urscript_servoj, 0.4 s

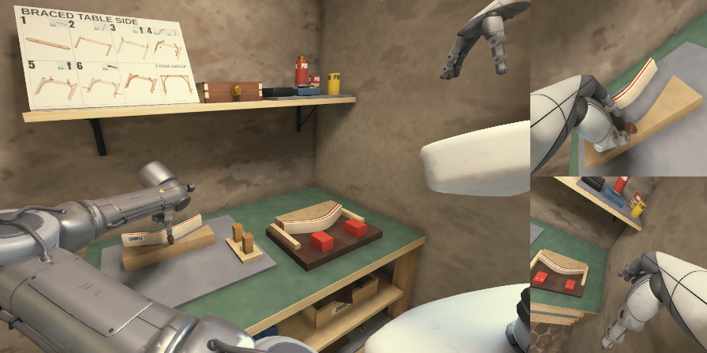R joints 137 79 -73 69 -80 112 -157, 469 -320 560, 0 0 -100, 100 0 0, 104, tips 9 -10 133, 25 112 135, 7 113 135, -11 113 131. L joints 88 81 -88 99 70 -61 64, 723 450 116, -1 0 -100, -95 -32 1, 17, tips 15 -28 134, 16 -74 135, 7 -47 80, -11 -44 71. Torso joints 592. Base. Camera -45 267 525, 93 -18 -32, -20 -98 -3
servoj([2.3919, 1.3758, -1.2789, 1.2050, -1.4025, 1.9525, -2.7351]) # right
rq_move(0) # right
set_thumb([0.009, -0.010, 0.133]) # right
set_index([0.025, 0.112, 0.135]) # right
set_middle([0.007, 0.113, 0.135]) # right
set_ring([-0.011, 0.113, 0.131]) # right
servoj([1.5420, 1.4118, -1.5345, 1.7319, 1.2281, -1.0637, 1.1237]) # left
rq_move(214) # left
set_thumb([0.015, -0.028, 0.134]) # left
set_index([0.016, -0.074, 0.135]) # left
set_middle([0.007, -0.047, 0.080]) # left
set_ring([-0.011, -0.044, 0.071]) # left
set_torso([0.592])
set_base([0.000, 0.000, 0.0000])

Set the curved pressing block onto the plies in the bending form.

servoj([1.5309, 1.4127, -1.5367, 1.7313, 1.2162, -1.0535, 1.1285]) # left
rq_move(213) # left
set_thumb([0.015, -0.027, 0.134]) # left
set_middle([0.007, -0.048, 0.080]) # left
set_ring([-0.011, -0.044, 0.070]) # left
set_base([0.000, 0.000, -0.0002])
